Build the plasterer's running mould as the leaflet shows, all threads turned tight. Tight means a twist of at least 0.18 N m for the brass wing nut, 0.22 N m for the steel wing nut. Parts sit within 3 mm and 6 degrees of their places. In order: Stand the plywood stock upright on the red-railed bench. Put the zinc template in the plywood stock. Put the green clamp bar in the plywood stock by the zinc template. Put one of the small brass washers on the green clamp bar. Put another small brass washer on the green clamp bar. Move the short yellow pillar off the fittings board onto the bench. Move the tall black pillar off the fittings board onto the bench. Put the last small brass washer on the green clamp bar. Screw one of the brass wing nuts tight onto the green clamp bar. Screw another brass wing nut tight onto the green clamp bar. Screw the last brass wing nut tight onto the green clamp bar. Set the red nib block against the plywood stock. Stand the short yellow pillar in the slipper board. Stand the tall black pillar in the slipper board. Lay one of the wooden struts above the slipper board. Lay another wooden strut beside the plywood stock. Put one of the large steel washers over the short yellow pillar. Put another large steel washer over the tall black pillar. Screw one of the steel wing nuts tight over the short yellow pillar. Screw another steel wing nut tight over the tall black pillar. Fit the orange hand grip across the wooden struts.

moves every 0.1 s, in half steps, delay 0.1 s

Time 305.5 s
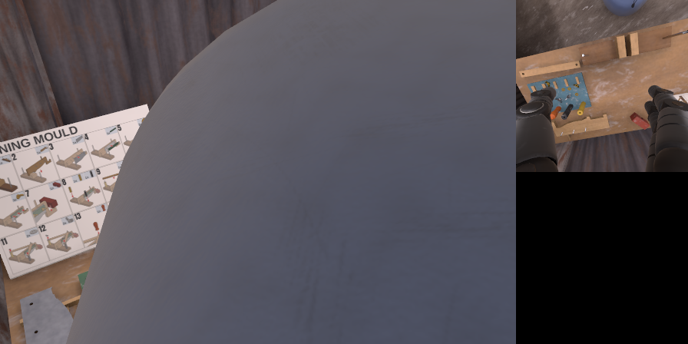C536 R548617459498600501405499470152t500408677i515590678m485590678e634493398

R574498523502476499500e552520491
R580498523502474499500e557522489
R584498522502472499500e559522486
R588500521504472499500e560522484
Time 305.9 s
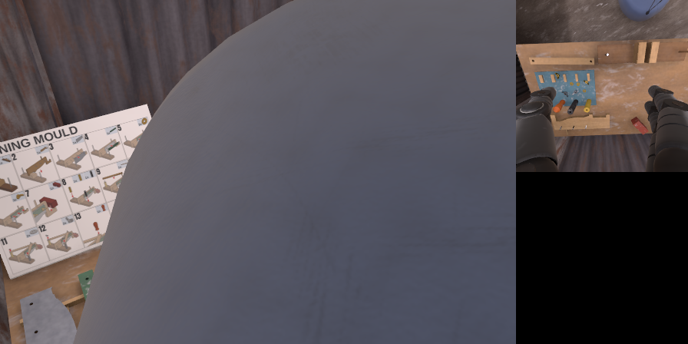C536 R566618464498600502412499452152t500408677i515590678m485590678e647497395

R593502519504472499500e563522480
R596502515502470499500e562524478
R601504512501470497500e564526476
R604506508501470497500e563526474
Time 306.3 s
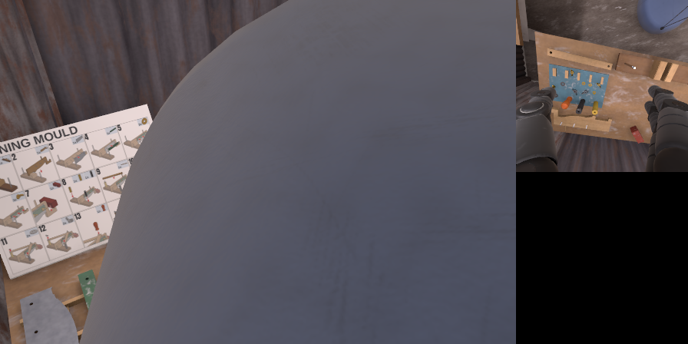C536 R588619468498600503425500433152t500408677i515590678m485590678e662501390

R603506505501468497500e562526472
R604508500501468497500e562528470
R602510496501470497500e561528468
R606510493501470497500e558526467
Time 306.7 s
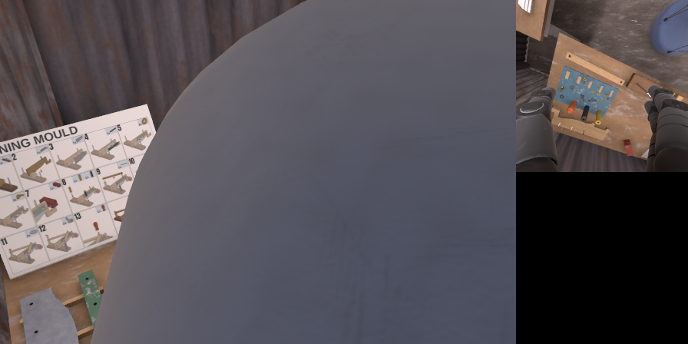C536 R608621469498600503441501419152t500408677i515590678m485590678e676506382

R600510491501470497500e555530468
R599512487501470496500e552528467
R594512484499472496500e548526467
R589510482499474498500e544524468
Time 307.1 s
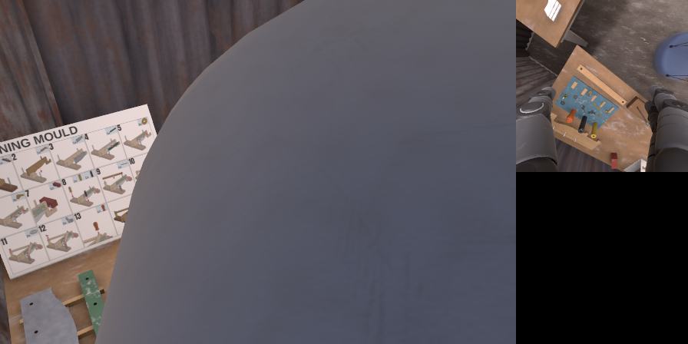C536 R630624467499600503461502408152t500408677i515590678m485590678e688511374

R586512479499474498500e543524466
R581510478499476498500e538524470
R572510477499478498500e534522471
R564510478499480498500e529520475
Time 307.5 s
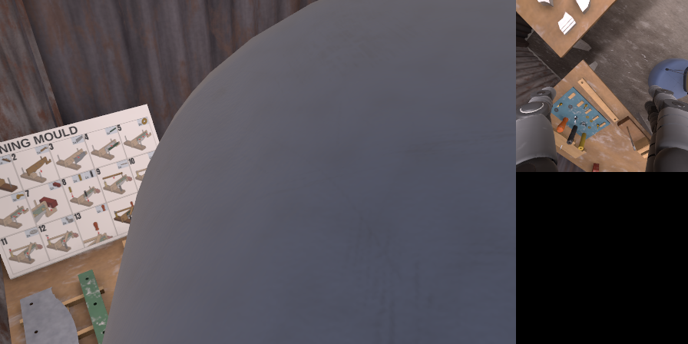C536 R651628462499600501481501402152t500408677i515590678m485590678e698515366

R558510478499482498500e524520479
R552508480499484498500e523518480
R546506480499486498500e521518480
R538504483499488498500
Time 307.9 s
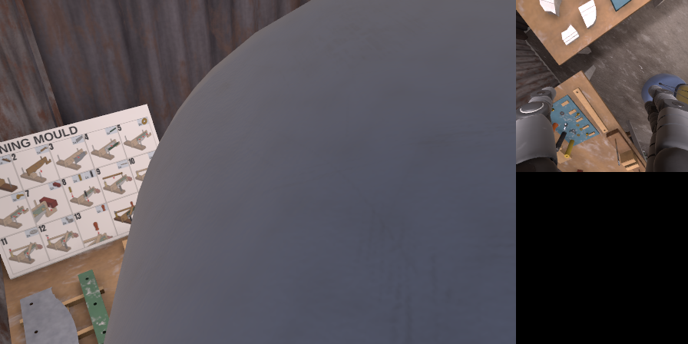C536 R662630458499600501493501400152t500408677i515590678m485590678e704518360

R529504486499490498500
R519502489499494498500
R512500492500496500500
R506498494500498500500
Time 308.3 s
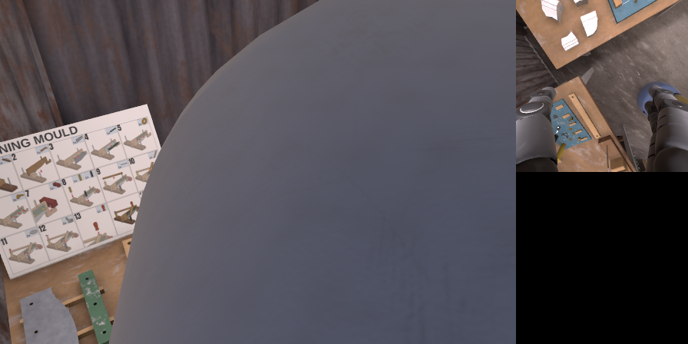C536 R668631456500600500499500400152t500408677i515590678m485590678e706519357

hold
hold
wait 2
R497496497
R496494495
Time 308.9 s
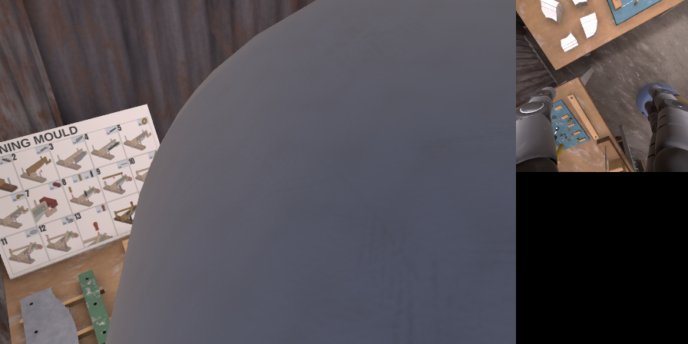C536 R669631455500600500500500400152t500408677i515590678m485590678e706519357

R494492496
R496494495
R497496497
hold
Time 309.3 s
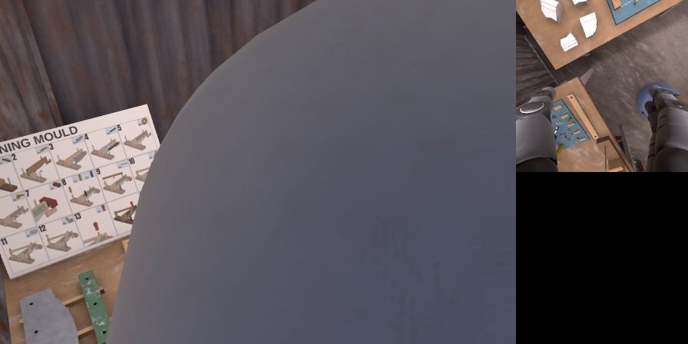C536 R669631455500600500500500400152t500408677i515590678m485590678e707519357

hold
B501499504
B503495515
B506490529
B508486542
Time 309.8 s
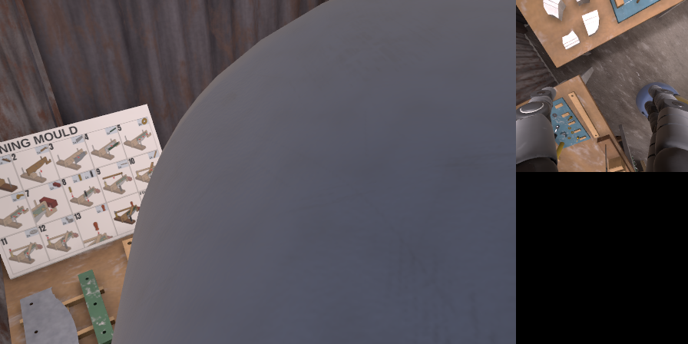C536 R663631460500600500503500400152t500408677i515590678m485590678e703519366

B511483554
B513480563
B515478569
B516477573
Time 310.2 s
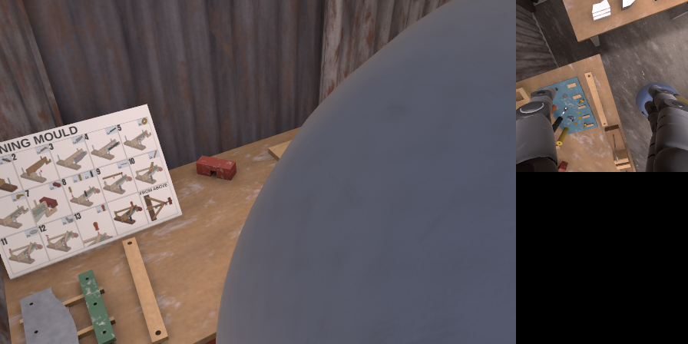C536 R628631487500600500522500403152t500408677i515590678m485590678e687519400

B516477573
B515478570
B513480564
B511483554
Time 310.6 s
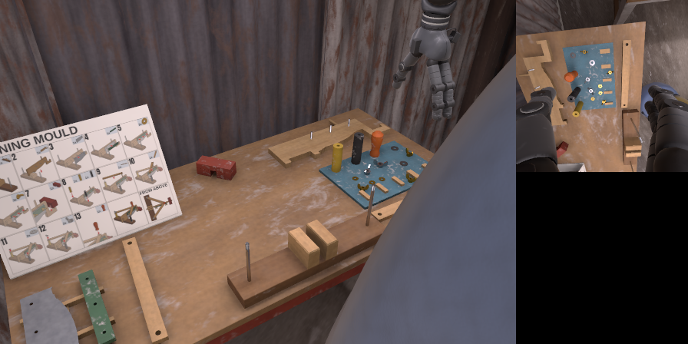C536 R585631508500600500542500409152t500408677i515590678m485590678e661519435

B509487543
B506491530
B503495515
hold
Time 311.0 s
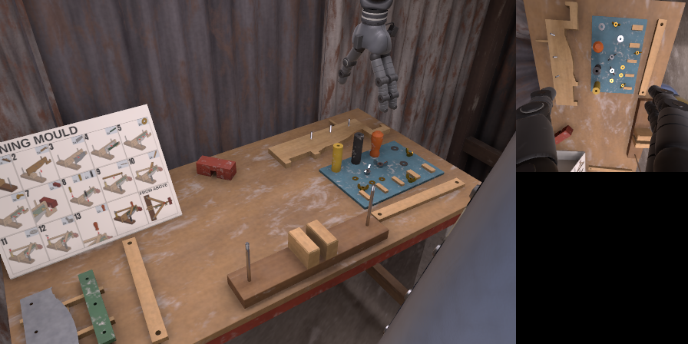C536 R565631514500600500550500414152t500408677i515590678m485590678e648519448

hold
hold
hold
R495514516t500501500i500499500m500499500
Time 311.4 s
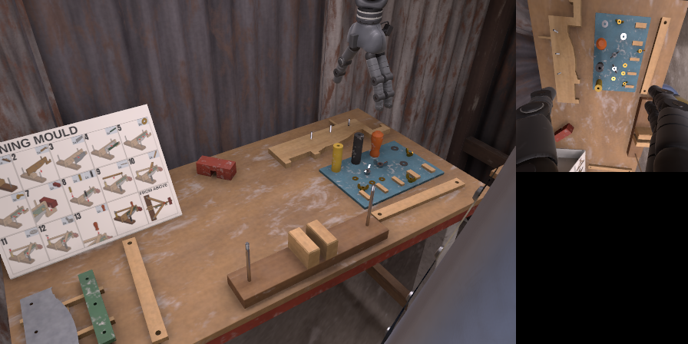C536 R565631514500600500550500414152t500408677i515590678m485590678e647519448

R493532534t500510500i500490500m500490500
R491554558t500512500i500488500m500488500
R486568577t500511499i500489499m500489499
R485580586t500508499i500490499m500490499
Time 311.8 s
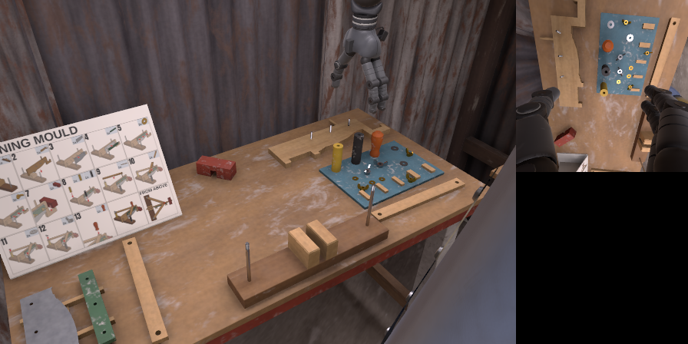C536 R563640524500600499550499414138t500419677i515579679m485579679e637524453

R483586591t500507500i500489500m500489500
R485588590t500506500i500495500m500495500e389558528
R486588587t500506500i500495500m500495500
R487586579t500498500i500497500m500497500
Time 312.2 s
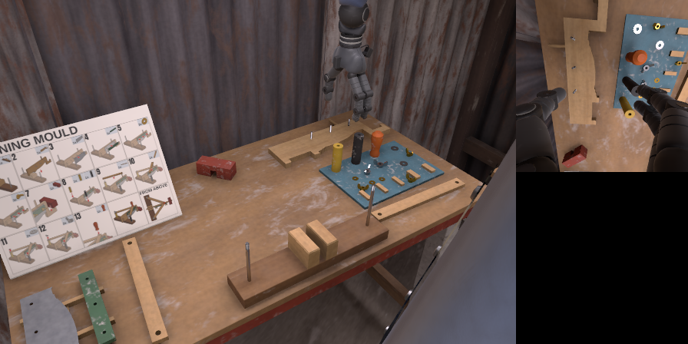C536 R560660543500600498550498414119t500428677i515569678m485569678e614535459

R487586568t500498500
R491572548t500503500i500499500m500499500
R494554525t500508501i500494501m500494501
R500526506t500518501i500487501m500487501
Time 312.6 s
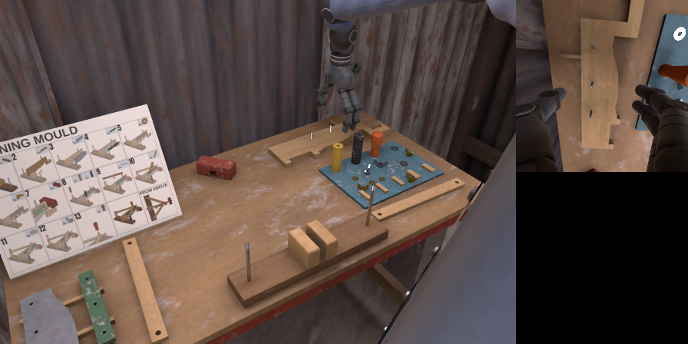C536 R558679557500600498550499414112t500431677i515566678m485566678e594551460

R501504497t500501500i500501500m500501500
Rt500496499
hold
hold
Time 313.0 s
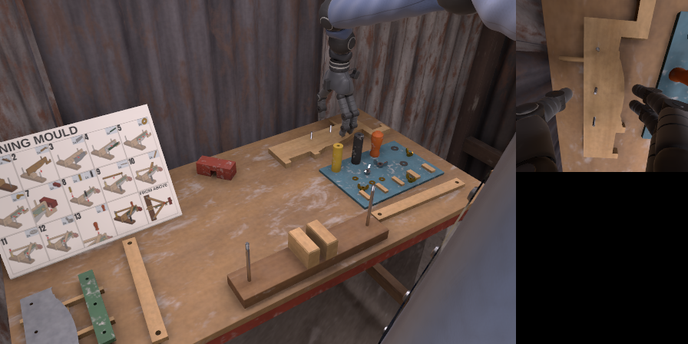C536 R558680558500600500550500414109t500433677i515565678m485565678e595551460

R499498496
R500508494500502500500
R500530487
R499540484501502497500
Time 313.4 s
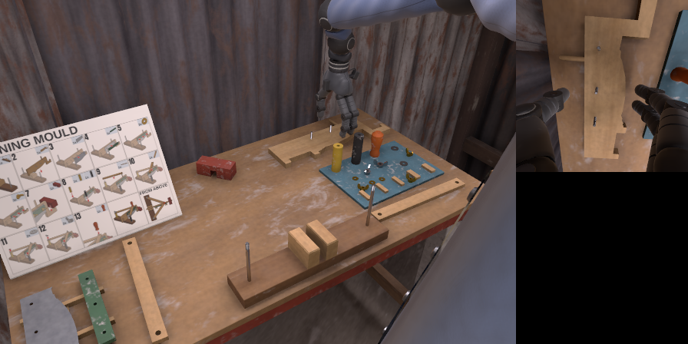C536 R558683557500600500550500413112t500432677i515566678m485566678e594554460

R501534489
R501524496
R501520497
R501516496501500502500
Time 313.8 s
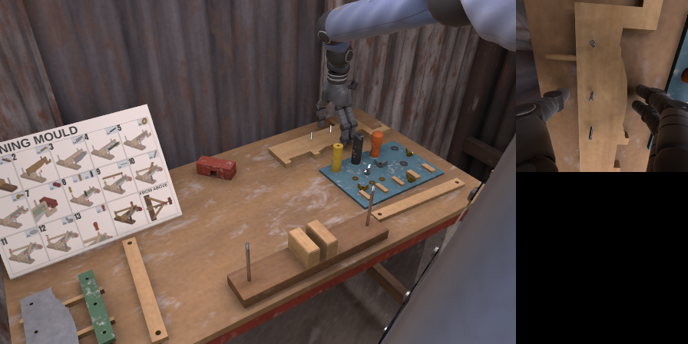C536 R558689557501600500549500413112t500432677i515566678m485566678e591559459

hold
Rt500509500i500495500m500495500
hold
Rt500506500i500495500m500495500
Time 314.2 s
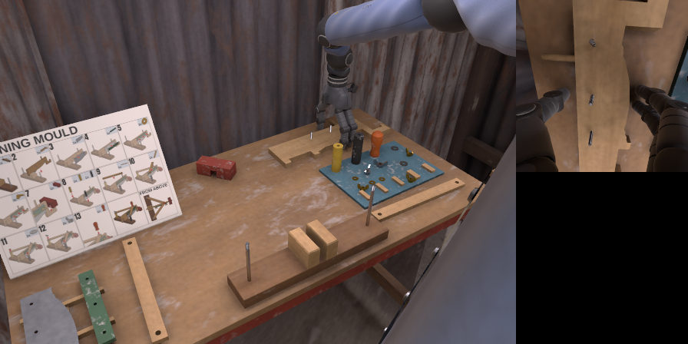C536 R558691556501600499549499413106t500436677i515565678m485565678e591560459

Rt500501500i500494500m500494500
Ri500494500
Ri500494500m500494500
Rt500501500i500494501m500494501
Rt500502500i500494501m500494501
Rt500503500i500494501m500494501
